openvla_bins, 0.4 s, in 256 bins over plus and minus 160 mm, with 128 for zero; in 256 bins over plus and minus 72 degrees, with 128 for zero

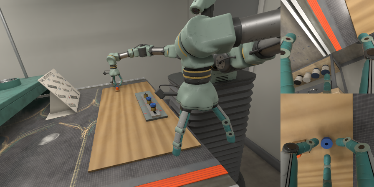R -216 -81 1351, 11 93 36, 52 -36 77, 45, tips 0 -30 146, 27 15 146, -26 15 146. L 148 108 395, 12 93 36, -18 -34 92, 142, tips 0 82 147, 71 -41 147, -71 -41 147. Base. Camera 436, -12 -93 -36

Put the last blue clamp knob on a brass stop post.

129 140 132 128 128 128 68 128 131 128 125 126 128 131 126 128 128 128 128 128 128 128 255 128 128 128 128 128 128 128 128 128 128 128 128
